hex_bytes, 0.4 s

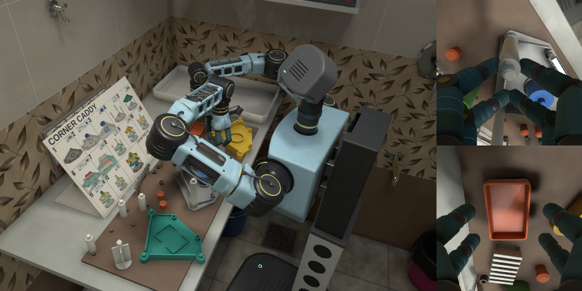R -52 842 1205, 0 100 0, 96 0 -29, 67, tips 19 -42 131, 19 42 131, -19 42 131, -19 -42 131. L 29 768 974, -1 100 1, 48 1 -88, 14, tips 19 16 130, 19 -15 130, -19 -4 128, -19 6 127. Base. Camera 904, 3 63 78, 100 -4 0

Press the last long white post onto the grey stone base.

8008008008008008006418008008008008008008008008008008008007FF803886800800800FEA800800800800800800800800800800800800800800800
